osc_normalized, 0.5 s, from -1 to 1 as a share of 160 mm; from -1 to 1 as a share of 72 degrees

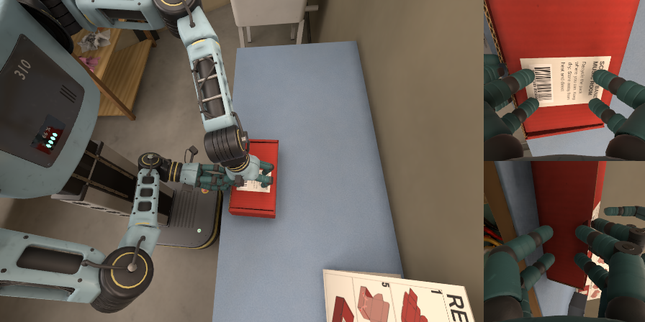R 404 -18 47, 94 -2 -34, 34 -1 94, 24, tips 19 -20 131, 19 20 131, -19 20 131, -19 -20 131. L 489 -22 78, 17 0 -99, 98 -3 17, 58, tips 19 36 119, 19 -38 119, -19 -37 119, -19 36 119. Base. Camera 547 -218 682, -14 38 -91, 99 8 -12

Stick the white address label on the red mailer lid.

[-0.094, -0.247, 0.010, 0.000, 0.005, -0.003, 0.12, 0.000, -0.080, -0.001, 0.000, 0.082, 0.002, 0.000, 0.078, 0.001, 0.000, -0.077, 0.000, 0.003, 0.057, 0.172, 0.000, 0.000, 0.000, -0.34, 0.000, 0.039, 0.062, 0.000, -0.035, 0.071, 0.000, -0.040, 0.078, 0.000, 0.037, 0.069, 0.000, 0.000, 0.000]
